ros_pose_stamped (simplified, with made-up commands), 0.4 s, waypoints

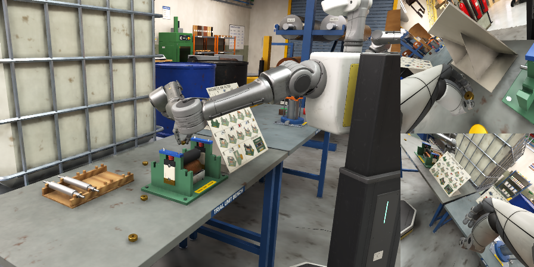R 407 -448 351, 0 0 -100, 57 82 0, 34, tips 14 26 134, 25 76 136, 7 76 136, -11 76 131. L 512 473 105, 0 0 -100, -19 98 0, 16, tips 16 -36 133, 26 -69 135, 7 -68 135, -11 -47 60. Base. Camera -851 1033 539, 87 -41 -26, -42 -91 2
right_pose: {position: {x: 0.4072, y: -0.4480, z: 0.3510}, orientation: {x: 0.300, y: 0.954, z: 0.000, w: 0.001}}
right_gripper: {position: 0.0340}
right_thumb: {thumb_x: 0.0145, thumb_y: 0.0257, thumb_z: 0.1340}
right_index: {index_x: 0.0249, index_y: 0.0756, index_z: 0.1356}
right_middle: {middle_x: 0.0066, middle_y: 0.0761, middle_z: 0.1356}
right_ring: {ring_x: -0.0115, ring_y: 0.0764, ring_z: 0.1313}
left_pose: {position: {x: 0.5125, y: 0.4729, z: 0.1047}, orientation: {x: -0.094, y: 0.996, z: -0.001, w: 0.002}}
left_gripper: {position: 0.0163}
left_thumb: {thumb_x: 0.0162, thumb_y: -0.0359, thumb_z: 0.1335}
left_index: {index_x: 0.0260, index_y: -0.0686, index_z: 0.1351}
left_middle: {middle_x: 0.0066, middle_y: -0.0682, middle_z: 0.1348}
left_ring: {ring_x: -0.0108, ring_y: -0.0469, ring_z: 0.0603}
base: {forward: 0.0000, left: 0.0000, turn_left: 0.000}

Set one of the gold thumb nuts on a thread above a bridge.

right_pose: {position: {x: 0.4071, y: -0.4475, z: 0.3512}, orientation: {x: 0.298, y: 0.955, z: 0.000, w: 0.003}}
right_gripper: {position: 0.0347}
right_thumb: {thumb_x: 0.0148, thumb_y: 0.0258, thumb_z: 0.1340}
right_middle: {middle_x: 0.0066, middle_y: 0.0756, middle_z: 0.1356}
left_pose: {position: {x: 0.4443, y: 0.5159, z: 0.1747}, orientation: {x: -0.126, y: 0.992, z: -0.008, w: 0.000}}
left_gripper: {position: 0.0006}
left_thumb: {thumb_x: 0.0162, thumb_y: -0.0629, thumb_z: 0.1225}
left_index: {index_x: 0.0234, index_y: -0.0535, index_z: 0.1297}
left_middle: {middle_x: 0.0059, middle_y: -0.0537, middle_z: 0.1283}
left_ring: {ring_x: -0.0108, ring_y: -0.0463, ring_z: 0.0604}
base: {forward: 0.0003, left: -0.0005, turn_left: 0.000}
